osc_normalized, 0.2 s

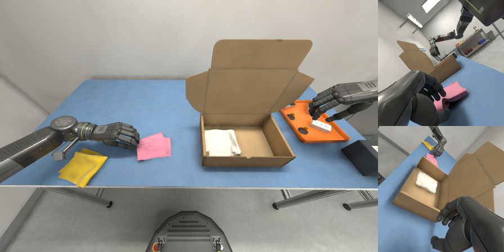R 442 -445 962, 8 9 -99, 22 97 10, 30, tips 15 24 125, 21 69 125, 4 69 125, -12 70 122, -28 72 109. L 412 221 832, -1 -63 -78, 0 78 -63, 23, tips 15 -28 124, 21 -66 125, 4 -66 125, -13 -66 121, -28 -68 109. Base. Head 0 41. Camera 154 -1 1265, 64 0 -77, 0 -100 0

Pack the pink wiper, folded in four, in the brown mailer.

[-0.001, 0.002, 0.002, 0.000, 0.000, 0.000, 0.37, 0.000, 0.000, 0.000, 0.000, 0.000, 0.000, 0.000, 0.000, 0.000, 0.000, 0.000, 0.000, 0.000, 0.000, 0.000, 0.011, 0.009, 0.048, 0.097, 0.002, 0.001, 0.44, 0.000, 0.000, 0.000, 0.000, 0.000, 0.000, 0.000, 0.000, 0.000, 0.000, 0.000, 0.000, 0.000, 0.000, 0.000, 0.000, 0.000, 0.000, 0.000, 0.000]
